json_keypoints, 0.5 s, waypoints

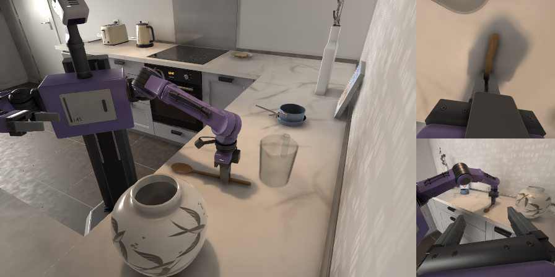R 397 -83 1129, 21 97 -7, 96 -20 21, 94. L 599 450 924, 0 1 -100, 80 -60 0, 11. Camera 1238 206 1509, -81 24 -53, 29 96 -2
{"right": {"points": [371.1, -199.5, 1137.6, 342.1, -71.4, 1117.4, 451.4, -93.7, 1141.0]}, "left": {"points": [598.5, 449.3, 1044.1, 611.3, 440.9, 924.1, 586.7, 459.3, 924.1]}}

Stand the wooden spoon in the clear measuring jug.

{"right": {"points": [370.8, -199.6, 1137.8, 341.8, -71.5, 1117.6, 451.1, -93.8, 1141.2]}, "left": {"points": [602.3, 423.6, 1215.6, 634.2, 458.2, 1104.7, 617.7, 469.4, 1105.3]}}
